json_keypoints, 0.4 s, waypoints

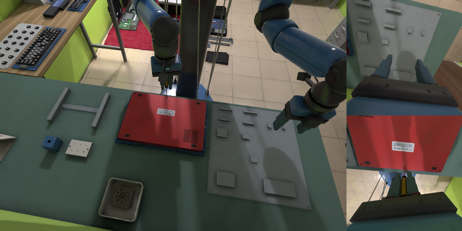R 345 -73 104, 0 0 -100, 27 -96 0, 18. L 473 337 136, 0 1 -100, 0 100 1, 63. Base. Camera 789 14 633, -51 -7 -86, -16 99 2
{"right": {"points": [345.6, -73.0, 224.0, 340.4, -55.0, 104.0, 350.5, -91.2, 104.0]}, "left": {"points": [472.2, 335.9, 256.0, 472.7, 378.0, 136.2, 472.6, 295.1, 135.8]}, "base": [0.0, 0.0, 0.000]}

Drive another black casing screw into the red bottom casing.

{"right": {"points": [345.9, -73.1, 226.7, 342.9, -63.2, 106.7, 348.4, -82.9, 106.7]}, "left": {"points": [473.0, 336.1, 255.9, 472.5, 377.4, 135.9, 473.1, 294.5, 136.0]}, "base": [0.4, -0.3, 0.000]}
